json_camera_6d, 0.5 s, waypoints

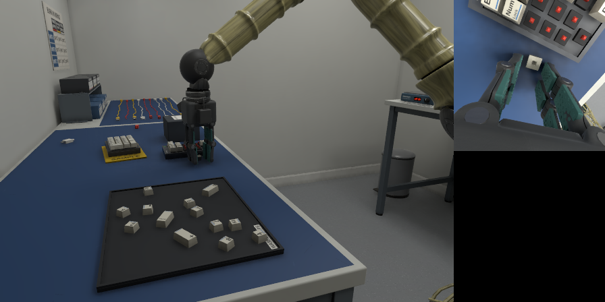R -72 10 840, 1 96 28, 90 -13 41, 32. Camera 1129, -1 -96 -28
{"arm": {"position": [-0.072, 0.010, 0.840], "rotation": [-0.434, -0.252, 0.865, 0.901, -0.132, 0.413], "gripper": 0.032}}

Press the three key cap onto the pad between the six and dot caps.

{"arm": {"position": [-0.073, 0.010, 0.840], "rotation": [-0.434, -0.251, 0.865, 0.901, -0.132, 0.414], "gripper": 0.000}}
